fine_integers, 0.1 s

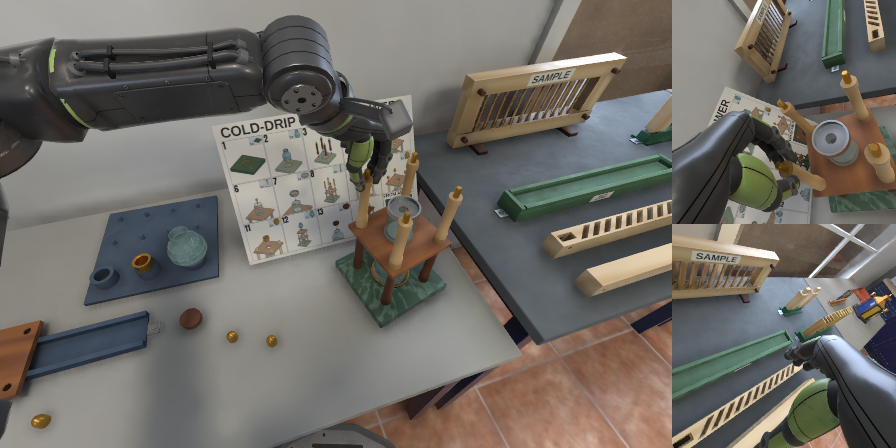R 521 -523 1091, -1 0 -100, 76 -64 0, 96, tips 15 -12 123, 21 106 124, 4 106 125, -13 107 122, -28 104 102. L 470 -39 986, -1 -2 -100, -78 63 -1, 13, tips 15 -33 124, 24 -61 125, 6 -62 125, -10 -43 56, -22 -42 51. Base. Camera 101 -1 1301, 66 2 -75, 2 -100 0
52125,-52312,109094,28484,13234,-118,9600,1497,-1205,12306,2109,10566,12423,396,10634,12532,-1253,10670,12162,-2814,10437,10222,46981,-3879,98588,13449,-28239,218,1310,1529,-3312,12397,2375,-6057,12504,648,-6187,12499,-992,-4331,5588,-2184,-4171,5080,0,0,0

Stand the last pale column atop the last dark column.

52127,-52297,109096,28482,13236,-120,9600,1492,-1200,12307,2113,10562,12425,393,10631,12533,-1256,10666,12164,-2816,10434,10224,46976,-3880,97684,13451,-28241,202,44,1643,-4467,12068,2253,-5468,12316,633,-5682,12299,-1004,-4356,5578,-2131,-4130,5138,-18,-6,3
